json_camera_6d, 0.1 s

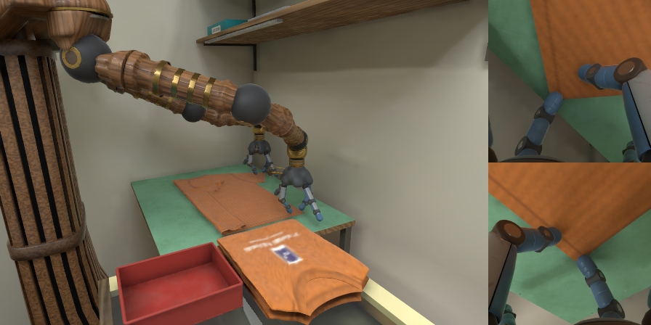R 209 184 1249, 3 96 28, 89 -15 43, 36, tips 0 -28 179, 144 0 160, 0 28 179, -145 0 158. L 88 45 1738, 3 96 28, -81 18 -55, 35, tips 0 28 179, 140 0 163, 0 -27 179, -144 0 159. Base. Camera 1377, -3 -96 -28
{"right": {"position": [0.209, 0.184, 1.249], "rotation": [-0.458, -0.236, 0.857, 0.889, -0.150, 0.433], "gripper": 0.036, "thumb": [0.000, -0.028, 0.179], "index": [0.144, 0.000, 0.160], "middle": [0.000, 0.028, 0.179], "ring": [-0.145, 0.000, 0.158]}, "left": {"position": [0.088, 0.045, 1.738], "rotation": [0.582, 0.211, -0.786, -0.813, 0.184, -0.552], "gripper": 0.035, "thumb": [0.000, 0.028, 0.179], "index": [0.140, 0.000, 0.163], "middle": [0.000, -0.027, 0.179], "ring": [-0.144, 0.000, 0.159]}, "base": [0.000, 0.000, 0.000]}

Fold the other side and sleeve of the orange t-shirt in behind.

{"right": {"position": [0.209, 0.190, 1.251], "rotation": [-0.458, -0.236, 0.857, 0.889, -0.150, 0.433], "gripper": 0.036, "thumb": [0.000, -0.028, 0.179], "index": [0.147, 0.000, 0.157], "middle": [0.000, 0.028, 0.179], "ring": [-0.147, 0.000, 0.158]}, "left": {"position": [0.088, 0.051, 1.740], "rotation": [0.582, 0.210, -0.786, -0.813, 0.184, -0.553], "gripper": 0.036, "thumb": [0.000, 0.028, 0.179], "index": [0.146, 0.000, 0.157], "middle": [0.000, -0.027, 0.179], "ring": [-0.146, 0.000, 0.157]}, "base": [0.000, 0.000, 0.000]}
